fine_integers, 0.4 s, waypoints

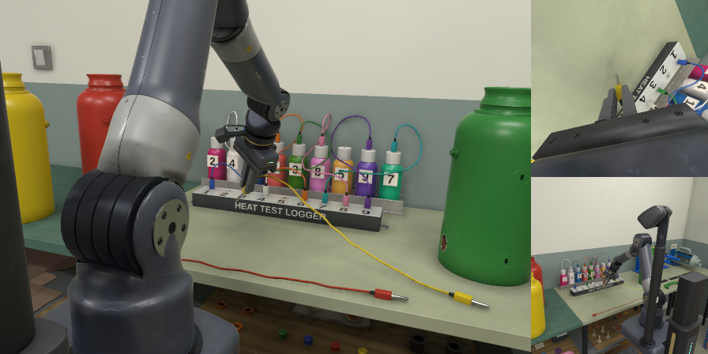R 549 44 120, 29 31 -90, 50 76 42, 12. Base. Camera -308 -289 375, 92 31 -25, 32 -95 2
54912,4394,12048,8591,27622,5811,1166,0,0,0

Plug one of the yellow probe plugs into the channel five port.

64026,1792,12362,3819,26388,2594,0,0,-55,2
